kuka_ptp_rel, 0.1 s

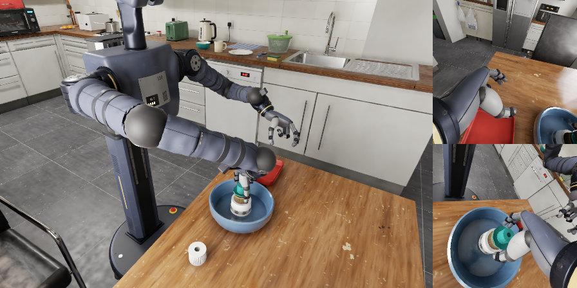R joints 94 12 -122 70 -33 64 78, 491 1 101, 0 0 -100, -72 70 0, 73, tips 15 3 125, 23 91 126, 6 91 125, -10 40 66, -21 39 60. L joints 6 56 -14 128 31 -57 92, 521 247 180, 37 -60 -71, -85 -53 0, 68, tips 15 -5 124, 24 -89 126, 6 -88 125, -10 -40 66, -21 -39 60. Torso joints 680. Base. Camera 801 -591 689, -49 70 -52, 82 58 0

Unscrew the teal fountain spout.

R: PTP_REL {A1 -0.04, A2 -0.11, A3 -0.01, A4 -0.16, A5 0.01, A6 0.13, A7 -0.13}
R: GRIP(62.5)
R: SET_thumb({thumb_x -0.2, thumb_y 8.5, thumb_z 0.1})
R: SET_index({index_x -0.8, index_y -8.1, index_z 0.0})
R: SET_middle({middle_x 0.0, middle_y -8.1, middle_z 0.0})
L: GRIP(68.3)
